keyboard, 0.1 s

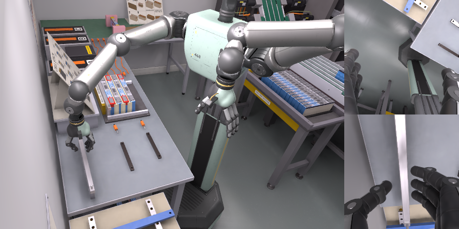R -297 884 821, 3 100 1, 91 -3 41, 30, tips 0 -25 145, 23 23 146, 0 23 147, -23 23 147. L 222 571 711, 1 100 -1, -75 1 66, 126, tips 0 76 145, 23 -74 147, 0 -74 147, -23 -74 147. Base. Camera 1039, 8 62 78, 99 -12 0

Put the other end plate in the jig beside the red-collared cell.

R> d4 r1 s2 L> d5 f1 s3 B 0 1 0.0
